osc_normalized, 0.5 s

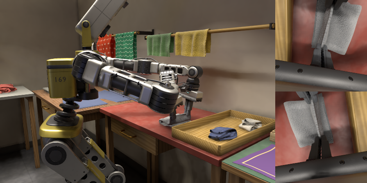R 428 -55 816, 21 23 -95, 43 -89 -12, 4. L 518 -12 817, -13 7 -99, -43 89 12, 4. Base. Camera 105 -1038 1130, 15 97 -18, 99 -16 -2

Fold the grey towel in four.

[0.020, -0.043, -0.121, 0.005, 0.009, 0.001, 0.98, 0.023, -0.049, -0.124, 0.023, 0.006, 0.001, 0.93, 0.000, 0.000, 0.000]
